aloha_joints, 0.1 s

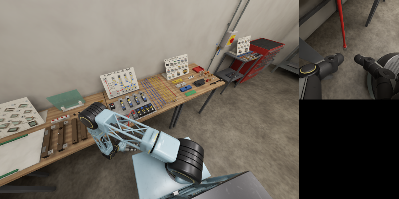R joints -48 81 11 104 -85 55 -83, 458 288 712, 46 -54 -71, -75 -66 1, 22, tips 0 -24 175, 30 125 157, 0 22 178, -30 123 158. Torso joints 686. Base. Head -17 49. Camera 15 181 1835, 63 -20 -75, -30 -96 0
[-0.835, 1.413, 0.186, 1.807, -1.491, 0.960, -1.455, 0.15, 0.000, -0.024, 0.175, 0.030, 0.125, 0.157, 0.000, 0.022, 0.178, -0.030, 0.123, 0.158, 0.686, 0.000, 0.000, 0.000, -0.301, 0.850]

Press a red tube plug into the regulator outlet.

[-0.845, 1.432, 0.156, 1.816, -1.572, 0.933, -1.426, 0.15, 0.000, -0.025, 0.175, 0.030, 0.125, 0.157, 0.000, 0.022, 0.178, -0.030, 0.125, 0.157, 0.687, 0.000, 0.000, 0.000, -0.298, 0.850]
